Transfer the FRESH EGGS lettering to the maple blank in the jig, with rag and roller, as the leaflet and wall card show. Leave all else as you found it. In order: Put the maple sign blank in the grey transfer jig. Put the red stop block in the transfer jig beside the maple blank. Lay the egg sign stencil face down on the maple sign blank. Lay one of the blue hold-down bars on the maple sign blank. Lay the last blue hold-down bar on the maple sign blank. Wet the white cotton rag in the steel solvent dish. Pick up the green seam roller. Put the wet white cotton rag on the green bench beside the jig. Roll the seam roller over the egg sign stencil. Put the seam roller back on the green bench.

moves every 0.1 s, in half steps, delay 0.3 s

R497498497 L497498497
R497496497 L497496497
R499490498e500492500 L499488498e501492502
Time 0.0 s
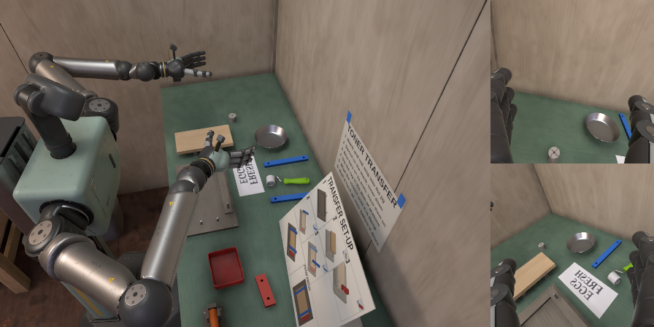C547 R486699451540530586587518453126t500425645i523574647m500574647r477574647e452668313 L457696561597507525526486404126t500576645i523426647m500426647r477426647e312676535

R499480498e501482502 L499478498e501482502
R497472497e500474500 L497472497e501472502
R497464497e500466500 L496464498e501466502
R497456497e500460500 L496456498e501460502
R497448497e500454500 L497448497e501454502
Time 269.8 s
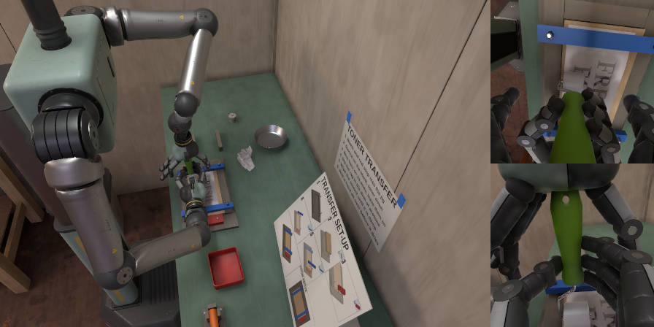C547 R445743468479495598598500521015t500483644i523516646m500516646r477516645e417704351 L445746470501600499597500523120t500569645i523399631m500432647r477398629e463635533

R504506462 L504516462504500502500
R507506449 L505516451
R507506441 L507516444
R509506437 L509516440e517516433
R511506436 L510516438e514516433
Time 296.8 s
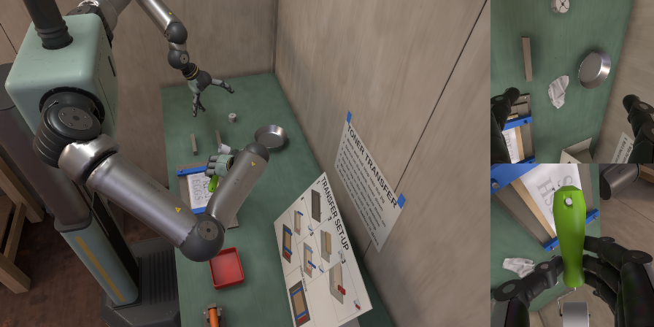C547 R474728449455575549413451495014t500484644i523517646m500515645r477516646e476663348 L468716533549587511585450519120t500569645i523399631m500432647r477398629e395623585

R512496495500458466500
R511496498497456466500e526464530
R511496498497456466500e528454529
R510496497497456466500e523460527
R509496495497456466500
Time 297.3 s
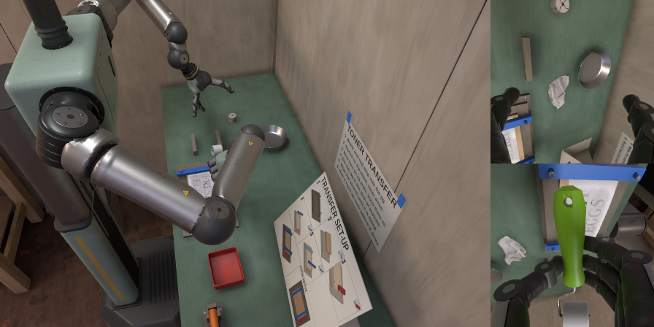C547 R478728448468588534412486454014t500484644i523517646m500515645r477516646e484651355 L468716533549587511585450519120t500569645i523399631m500432647r477398629e395623585

R509496495495456467500
R509498495492456470500e520464536
R510496497490454469500e522454544
R510496497488456471500e520448548
R509498498485456470500e520444557
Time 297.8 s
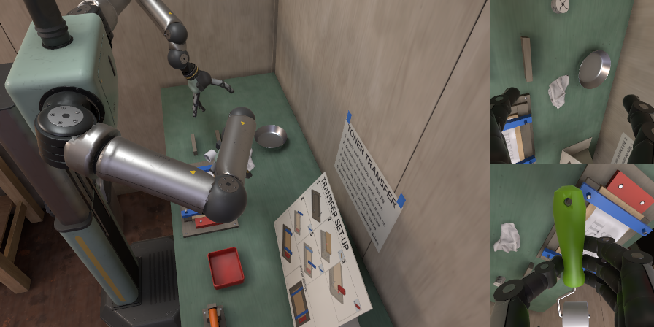C547 R481728447484596522435506424014t500484644i523517646m500516645r477516646e488645360 L468716533549587511585450519120t500569645i523399631m500432647r477398629e395623585

R509498498485456470500e514458559
R509498498485456470500i500483493r500484493e511454559
R508498494485458473500e509456553
R506498495487466479500e505474540
R505498496493478485500e502488524
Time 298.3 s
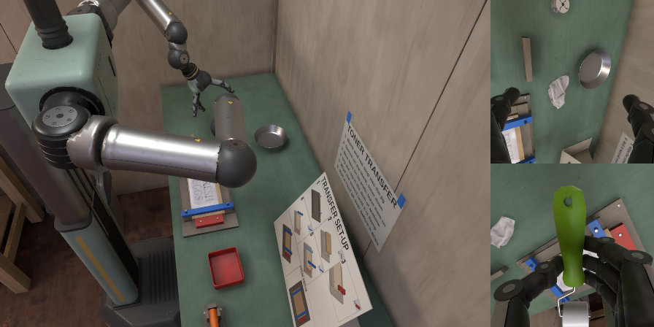C547 R485728447505600508475509403014t500484644i523517646m500515645r477516646e493631374 L468716533549587511585450519120t500569645i523399631m500432647r477398629e395623585

R502498496495488491500
hold
hold
hold
hold
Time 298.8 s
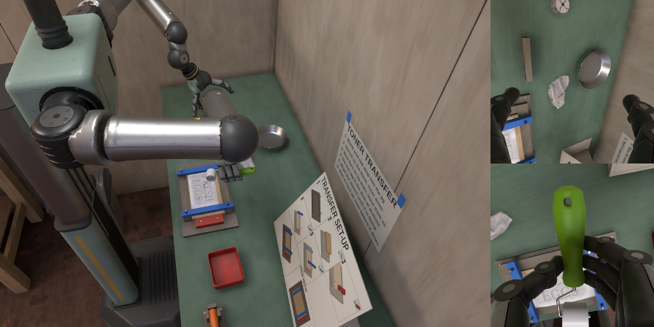C547 R488728446521598502503501400014t500484644i523517646m500515645r477516646e494625383 L468716533549587511585450519120t500569645i523399631m500432647r477398629e396623585

hold
R497498497
R498498494
hold
hold
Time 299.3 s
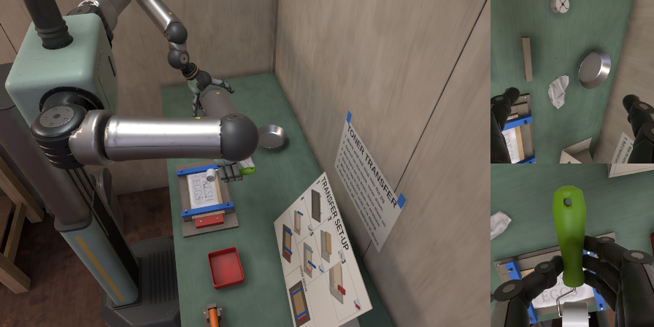C547 R488727446521598502503501400014t500484644i523517646m500515645r477516646e494625384 L468716533549587511585450519120t500569645i523399631m500432647r477398629e396623585

hold
B503503500
B510513501
R500500500 B520525503
B526533503
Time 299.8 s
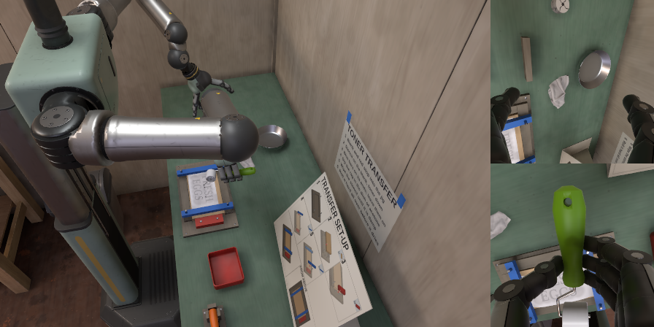C547 R488727445521598502503501400014t500484644i523517646m500515645r477516646e494625383 L468716533549587511585450519120t500569645i523399631m500432647r477398629e396623585

B527534503
B521526503
B511514502
hold
hold
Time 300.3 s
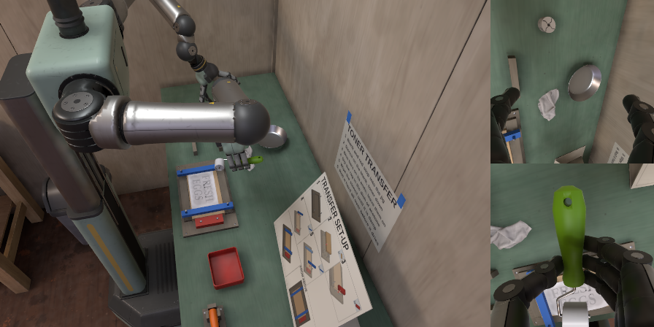C547 R495728461520598502504501400014t500484644i523517646m500515645r477516646e502625399 L475717549549587511584450519120t500569645i523399631m500432647r477398629e402623600

hold
hold
hold
hold
hold
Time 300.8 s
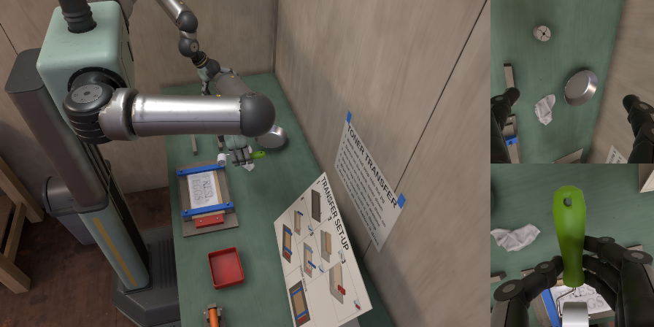C547 R496727463521598503504502400014t500484644i523517646m500515645r477516646e504625402 L475715551549586512584449519120t500569645i523399631m500432647r477398629e404623604

hold
hold
R524504498500500503500
R556512507
R586520511498498507500
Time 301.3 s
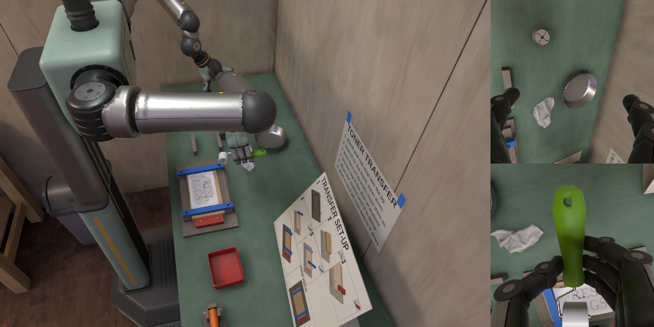C547 R497728466521598502505501400014t500484644i523517646m500515645r477516646e504625403 L476716554549587511584450520120t500569645i523399631m500432647r477398629e403623604

R607526514498498510500
R615526512499498508500
R616528509499498508500
R608532510499498508500
R597542509498498507500
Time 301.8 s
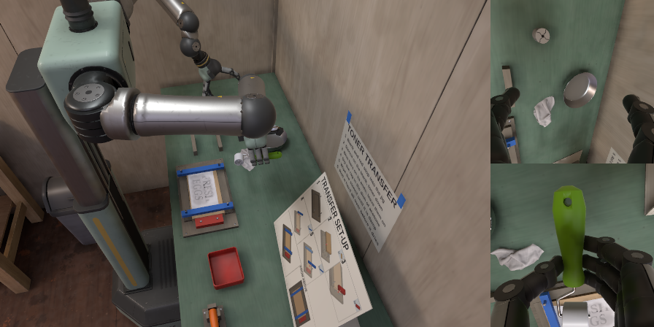C547 R514732468515599501505500400014t500484644i523517646m500515645r477516646e504627403 L476716553549587511584450520120t500569645i523399631m500432647r477398629e403623604

R565560505500498506500
R525576502500498506500
R503580497
R497570497
R496566495
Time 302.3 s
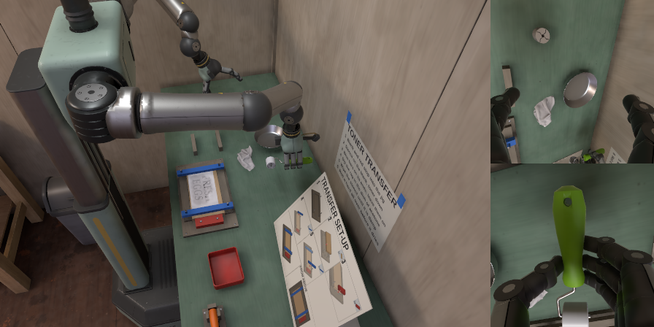C547 R541743471507600500507499400014t500484644i523517646m500515645r477516646e502635417 L476716553549587511584450520120t500569645i523399631m500432647r477398629e403623604

R497562497
R496550498
R497534500
R497522497500502500500
R497516497
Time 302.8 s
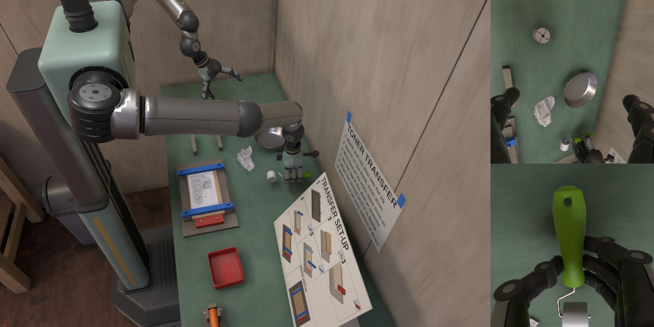C547 R542763471506600499508499400014t500484644i523517646m500515645r477516646e497649426 L476716553549587511584450520120t500569645i523399631m500432647r477398629e403623604

R497508497
hold
hold
hold
R496500498t500513495i500491497m500493498r500492498
